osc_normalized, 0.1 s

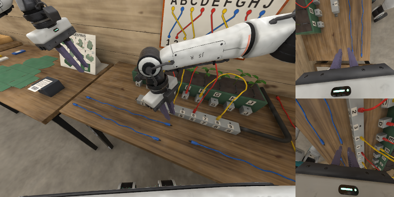R 384 -112 91, -4 -36 -93, 65 -72 25, 23. L 570 276 222, 12 -15 -98, -92 36 -17, 23. Base. Camera 149 -4 463, 67 -3 -74, -5 -100 0

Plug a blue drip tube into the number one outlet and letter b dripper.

[-0.001, 0.006, -0.028, -0.010, 0.067, 0.061, 0.64, 0.008, 0.075, -0.134, 0.111, -0.023, -0.007, 0.64, 0.000, 0.000, 0.000]
